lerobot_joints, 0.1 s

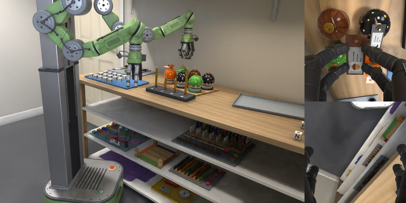R joints -6 -58 90 86 108 162 24, 351 -171 159, 0 0 -100, 0 100 0, 126, tips 18 -74 147, 18 74 147, -18 74 147, -18 -74 147. L joints 19 35 35 49 104 166 130, 609 373 215, 0 1 -100, -71 -71 0, 18, tips 18 16 146, 18 -17 146, -18 -17 147, -18 19 147. Torso joints 751. Base. Camera 562 -1372 478, -9 94 -33, 99 11 4
{"right_j1.pos": -6.3, "right_j2.pos": -57.5, "right_j3.pos": 89.7, "right_j4.pos": 85.6, "right_j5.pos": 107.7, "right_j6.pos": 161.8, "right_j7.pos": 24.0, "right_grip.pos": 100, "right_thumb_x.pos": 18.4, "right_thumb_y.pos": -73.8, "right_thumb_z.pos": 146.7, "right_index_x.pos": 18.4, "right_index_y.pos": 73.6, "right_index_z.pos": 146.7, "right_middle_x.pos": -18.4, "right_middle_y.pos": 73.7, "right_middle_z.pos": 146.7, "right_ring_x.pos": -18.4, "right_ring_y.pos": -73.6, "right_ring_z.pos": 146.7, "left_j1.pos": 18.8, "left_j2.pos": 34.7, "left_j3.pos": 35.1, "left_j4.pos": 49.1, "left_j5.pos": 103.9, "left_j6.pos": 165.6, "left_j7.pos": 130.2, "left_grip.pos": 14, "left_thumb_x.pos": 18.4, "left_thumb_y.pos": 16.4, "left_thumb_z.pos": 146.1, "left_index_x.pos": 18.4, "left_index_y.pos": -17.2, "left_index_z.pos": 146.3, "left_middle_x.pos": -18.4, "left_middle_y.pos": -17.2, "left_middle_z.pos": 146.8, "left_ring_x.pos": -18.4, "left_ring_y.pos": 18.9, "left_ring_z.pos": 147.2, "t1.pos": 750.7, "forward.pos": 0.0, "left.pos": 0.0, "turn_left.pos": 0.0}

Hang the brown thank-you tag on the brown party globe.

{"right_j1.pos": -5.6, "right_j2.pos": -56.0, "right_j3.pos": 89.5, "right_j4.pos": 84.0, "right_j5.pos": 108.1, "right_j6.pos": 161.6, "right_j7.pos": 23.6, "right_grip.pos": 100, "right_thumb_x.pos": 18.4, "right_thumb_y.pos": -73.8, "right_thumb_z.pos": 146.7, "right_index_x.pos": 18.4, "right_index_y.pos": 73.6, "right_index_z.pos": 146.7, "right_middle_x.pos": -18.4, "right_middle_y.pos": 73.6, "right_middle_z.pos": 146.7, "right_ring_x.pos": -18.4, "right_ring_y.pos": -73.6, "right_ring_z.pos": 146.7, "left_j1.pos": 18.3, "left_j2.pos": 36.4, "left_j3.pos": 32.4, "left_j4.pos": 49.5, "left_j5.pos": 104.7, "left_j6.pos": 164.7, "left_j7.pos": 131.5, "left_grip.pos": 2, "left_thumb_x.pos": 18.4, "left_thumb_y.pos": 8.2, "left_thumb_z.pos": 143.1, "left_index_x.pos": 18.4, "left_index_y.pos": -4.1, "left_index_z.pos": 141.4, "left_middle_x.pos": -18.4, "left_middle_y.pos": -3.0, "left_middle_z.pos": 141.6, "left_ring_x.pos": -18.4, "left_ring_y.pos": 3.5, "left_ring_z.pos": 141.7, "t1.pos": 750.8, "forward.pos": -2.2, "left.pos": 1.3, "turn_left.pos": 0.0}
